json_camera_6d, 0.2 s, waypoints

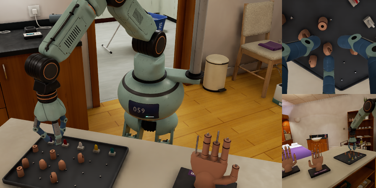R -284 145 953, 0 87 49, 100 -2 4, 30, tips 0 -23 147, 20 11 147, -20 11 147. Base. Camera 684, 1 -88 -48
{"arm": {"position": [-0.284, 0.145, 0.953], "rotation": [-0.042, -0.486, 0.873, 0.999, -0.018, 0.038], "gripper": 0.030, "thumb": [0.000, -0.023, 0.147], "index": [0.020, 0.011, 0.147], "middle": [-0.020, 0.011, 0.147]}, "base": [0.000, 0.000, 0.000]}

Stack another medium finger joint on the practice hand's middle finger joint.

{"arm": {"position": [-0.300, 0.161, 0.968], "rotation": [-0.048, -0.479, 0.877, 0.999, -0.013, 0.048], "gripper": 0.031, "thumb": [0.000, -0.023, 0.147], "index": [0.021, 0.012, 0.147], "middle": [-0.021, 0.012, 0.147]}, "base": [0.000, 0.000, 0.000]}
